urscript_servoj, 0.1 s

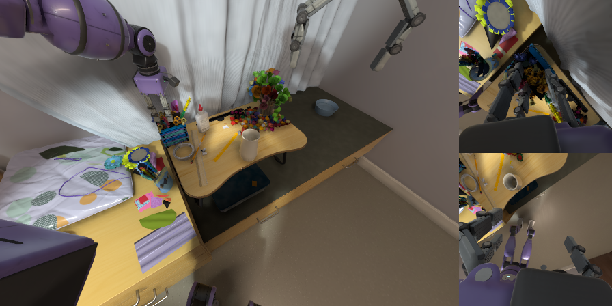R joints 151 66 -88 97 -61 98 -117, 558 -78 1118, 0 0 -100, 0 -100 0, 128. L joints -36 139 43 73 123 -63 116, 645 417 851, 2 4 -100, 96 27 3, 42. Torso joints 321. Camera 206 21 1240, 61 17 -77, 27 -96 0
servoj([2.6401, 1.1557, -1.5350, 1.6889, -1.0580, 1.7085, -2.0353]) # right
rq_move(0) # right
servoj([-0.6287, 2.4326, 0.7542, 1.2809, 2.1464, -1.0981, 2.0321]) # left
rq_move(172) # left
set_torso([0.321])

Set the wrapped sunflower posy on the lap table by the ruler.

servoj([-0.6175, 2.4306, 0.7545, 1.2777, 2.1471, -1.1111, 2.0295]) # left
rq_move(181) # left
